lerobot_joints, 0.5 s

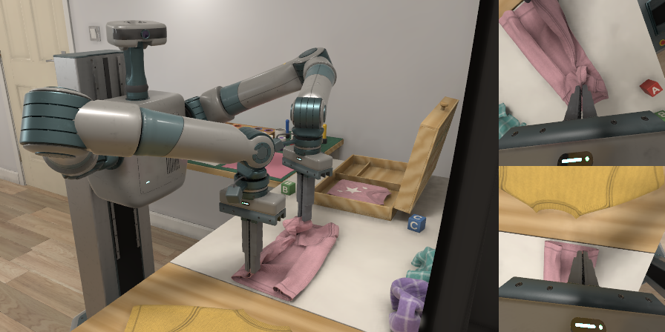R joints 122 39 -121 109 -70 74 -29, 568 -218 46, 0 0 -100, -100 0 0, 2. L joints 115 15 -108 96 -66 77 -40, 581 12 70, 0 0 -100, -91 40 0, 5. Torso joints 466. Base. Camera 980 -897 549, -49 80 -33, 85 52 -1
{"right_j1.pos": 121.6, "right_j2.pos": 39.0, "right_j3.pos": -120.8, "right_j4.pos": 109.3, "right_j5.pos": -69.9, "right_j6.pos": 73.7, "right_j7.pos": -29.3, "right_grip.pos": 2, "left_j1.pos": 115.3, "left_j2.pos": 15.3, "left_j3.pos": -108.4, "left_j4.pos": 95.6, "left_j5.pos": -66.4, "left_j6.pos": 77.3, "left_j7.pos": -40.1, "left_grip.pos": 4, "t1.pos": 465.5, "forward.pos": 0.0, "left.pos": 0.0, "turn_left.pos": 0.0}

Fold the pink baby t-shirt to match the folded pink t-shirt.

{"right_j1.pos": 120.0, "right_j2.pos": 38.6, "right_j3.pos": -121.2, "right_j4.pos": 108.6, "right_j5.pos": -71.2, "right_j6.pos": 72.6, "right_j7.pos": -29.4, "right_grip.pos": 0, "left_j1.pos": 112.6, "left_j2.pos": 14.9, "left_j3.pos": -109.8, "left_j4.pos": 94.7, "left_j5.pos": -69.1, "left_j6.pos": 75.2, "left_j7.pos": -46.1, "left_grip.pos": 5, "t1.pos": 465.3, "forward.pos": 0.0, "left.pos": 0.0, "turn_left.pos": 0.0}
